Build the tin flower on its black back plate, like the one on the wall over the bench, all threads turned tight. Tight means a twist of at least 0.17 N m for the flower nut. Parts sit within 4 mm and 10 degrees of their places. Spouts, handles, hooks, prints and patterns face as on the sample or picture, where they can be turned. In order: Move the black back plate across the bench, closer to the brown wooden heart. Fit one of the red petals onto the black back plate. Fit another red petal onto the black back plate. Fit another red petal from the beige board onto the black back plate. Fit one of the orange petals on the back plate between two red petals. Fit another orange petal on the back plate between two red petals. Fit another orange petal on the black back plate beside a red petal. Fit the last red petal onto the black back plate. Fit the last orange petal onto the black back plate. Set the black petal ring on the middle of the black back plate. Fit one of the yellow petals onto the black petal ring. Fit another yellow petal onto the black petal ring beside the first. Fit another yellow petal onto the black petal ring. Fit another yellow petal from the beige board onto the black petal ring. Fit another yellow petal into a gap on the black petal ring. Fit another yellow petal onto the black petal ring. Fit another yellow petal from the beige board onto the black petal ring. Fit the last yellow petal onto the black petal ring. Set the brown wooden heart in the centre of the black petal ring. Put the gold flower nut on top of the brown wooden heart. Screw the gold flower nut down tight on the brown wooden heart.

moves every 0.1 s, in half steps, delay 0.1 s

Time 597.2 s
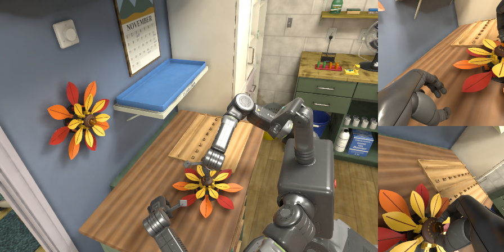C535 R506707446500600500491500600009t514529624i516561625m507545563r490543556l478542551e548641486 L465715407523593530546517413027t515474624i524432626m506433625r490460566l479461560e511699315

Rt505516496i502488496
R503498500499496498500t502508498i501494498
R503496500499490498500t499500500i500499500e496512508
R503496500498464501500t500499500i500501500e500520533
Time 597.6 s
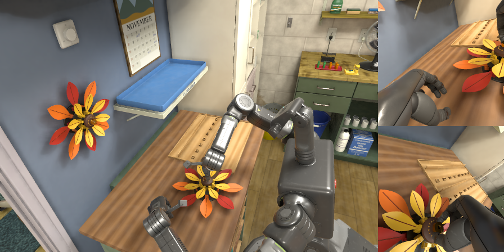C535 R507707446500600500490500600009t514529624i516561626m507545563r490543556l478542551e548641485 L465715407523593530546517413027t515474624i524432626m506433625r490460566l479461560e511699315

R503498500498426501500t500498500i500501500
R503498500498400501500t500498500i500501500
R504496502500390500500t500497500i500501500
R503496500500386500500t500496500i500506499m500499504r500498504l500499503e543508590
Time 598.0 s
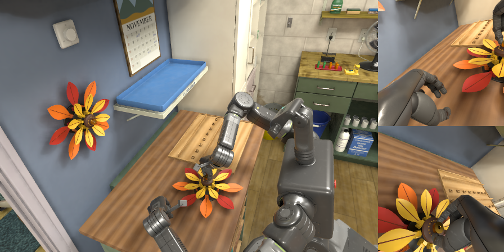C535 R506706446500600500448501585013t514526624i515564626m507545563r490543556l478542551e551643495 L465715407523593530546517413027t515474624i524432626m506433625r490460566l479461560e511699315

R503498500500386500500t500498500r500499504
R503498500498388501500i500504500m500499508r500498507l501498506
R503498500498388501500t501501500m500499507r500500504l501499503e549548588
R503498500498392501500m500500506r500501503l500500503
